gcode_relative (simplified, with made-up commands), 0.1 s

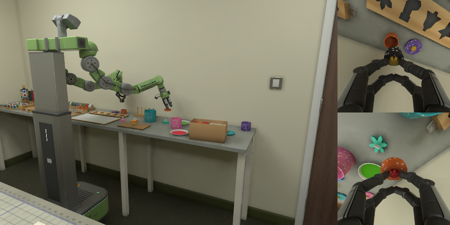R 629 -566 135, 24 -29 -93, 75 66 -1, 19, tips 19 -17 145, 18 18 146, -18 5 141, -18 -5 141. L 690 1 169, 33 12 -94, -37 93 -1, 19, tips 18 17 146, 18 -18 146, -18 -5 142, -18 5 141. Base. Camera -1161 -1469 544, 87 44 -22, 45 -89 0

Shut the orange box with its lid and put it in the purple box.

T1 G91 G1 X-3.3 Y-1.1 Z0.7 A0.1 B-0.2 C0.0 S4.3
T2 G91 G1 X-2.8 Y-1.4 Z2.0 A0.0 B-0.2 C0.0 S3.7
M100 (base) -0.6 -0.2 0.0
